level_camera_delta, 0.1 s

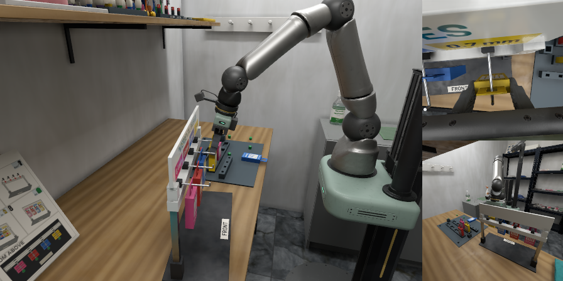R 12 353 801, -26 97 4, 10 -1 99, 51. Base. Camera 573, 0 38 92, 100 -1 0

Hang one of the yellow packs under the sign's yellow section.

R481505502500500500497 B500500500
